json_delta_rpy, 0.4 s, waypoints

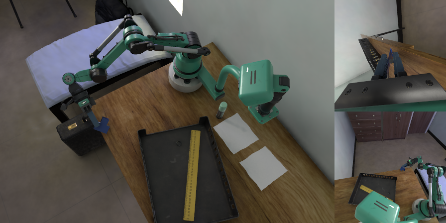R 399 20 44, -3 84 -55, 2 -55 -84, 12. Camera 371 471 938, -22 -37 -91, -86 51 0

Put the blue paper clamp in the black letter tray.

{"arm": {"position": {"x": -32.7, "y": 13.3, "z": -0.2}, "grip": 0.00}}
